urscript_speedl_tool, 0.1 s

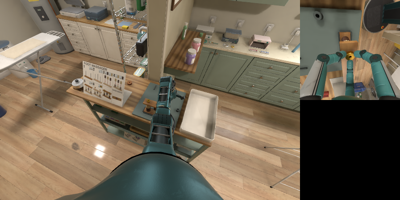R 108 721 506, -16 98 -13, -77 -21 -60, 22, tips 0 -20 153, 18 10 153, -15 9 153. Base. Camera 888, 0 79 61, 100 0 0

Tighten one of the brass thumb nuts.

speedl(in_tool([0.001, 0.000, 0.003, -0.01, -0.47, 2.14]), a=5)
rq_move(255)
set_thumb([0.000, 0.074, -0.043])
set_index([-0.108, -0.062, -0.059])
set_middle([0.108, -0.057, -0.072])
set_base([0.000, 0.000, 0.00])
